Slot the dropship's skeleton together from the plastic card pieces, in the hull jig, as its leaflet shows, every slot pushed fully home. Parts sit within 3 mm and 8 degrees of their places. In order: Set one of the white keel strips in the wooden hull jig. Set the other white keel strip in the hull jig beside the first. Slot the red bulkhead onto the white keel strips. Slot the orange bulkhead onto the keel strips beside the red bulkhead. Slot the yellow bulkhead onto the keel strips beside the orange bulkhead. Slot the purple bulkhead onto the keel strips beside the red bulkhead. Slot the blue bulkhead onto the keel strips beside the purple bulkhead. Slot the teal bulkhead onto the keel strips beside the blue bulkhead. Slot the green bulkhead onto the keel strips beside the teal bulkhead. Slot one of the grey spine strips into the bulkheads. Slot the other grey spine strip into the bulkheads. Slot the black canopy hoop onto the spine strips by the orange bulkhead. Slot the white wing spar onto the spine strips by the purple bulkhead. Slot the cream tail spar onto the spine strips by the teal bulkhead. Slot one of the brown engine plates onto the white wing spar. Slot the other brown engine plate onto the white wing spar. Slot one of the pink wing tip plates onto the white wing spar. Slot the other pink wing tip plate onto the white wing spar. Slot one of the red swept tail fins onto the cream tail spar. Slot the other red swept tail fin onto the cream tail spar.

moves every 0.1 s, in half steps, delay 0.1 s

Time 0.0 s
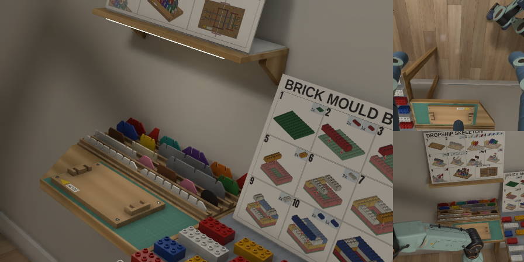C523 R402580434500600500471500596142t500418647i571541647m429541647e338468464

hold
B502498500
B507493500
B515487500
B522481500
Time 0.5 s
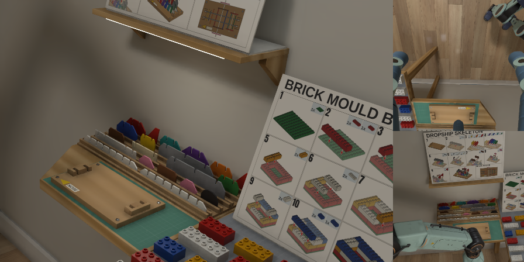C523 R403580433500600500471500596142t500418647i571541647m429541647e340468463

B529475500
B533471500
B537468500
B539466500
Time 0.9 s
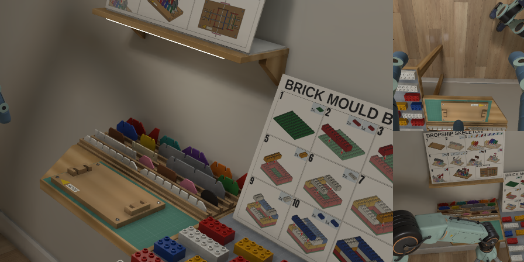C523 R419580426500600500471500596142t500418647i571541647m429541647e354468457

B540465500
B539466500
B536469500
B533471500
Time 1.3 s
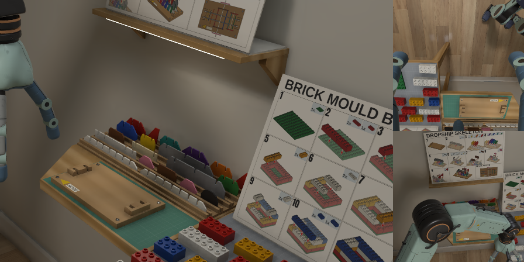C523 R443580415500600500471500596142t500418647i571541647m429541647e379468446

B527476500
B521482500
B514488500
B507494500
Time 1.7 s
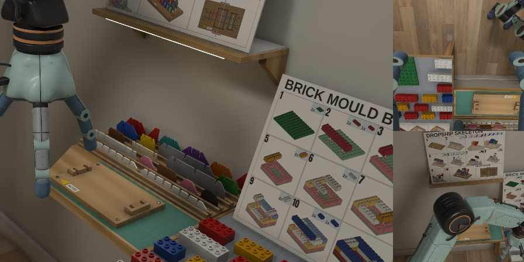C523 R454581410499600500471500596142t500418647i571541647m429541647e391468440

hold
hold
hold
hold
